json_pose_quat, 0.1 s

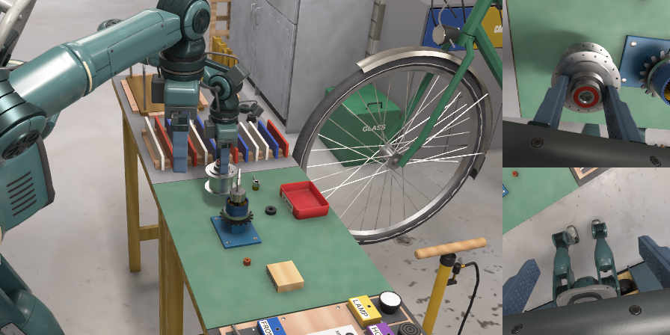R 402 -109 416, 0 0 -100, 0 -100 0, 110. L 486 334 117, 0 -1 -100, 16 -99 1, 39. Base. Camera 430 -971 904, 8 85 -52, 100 -6 7
{"right": {"position": [0.402, -0.109, 0.416], "rotation": [0.000, -1.000, 0.001, 0.000], "gripper": 0.110}, "left": {"position": [0.486, 0.334, 0.117], "rotation": [0.005, 0.997, 0.080, -0.001], "gripper": 0.039}, "base": [0.000, 0.000, 0.000]}

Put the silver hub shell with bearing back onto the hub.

{"left": {"position": [0.486, 0.333, 0.170], "gripper": 0.029}}
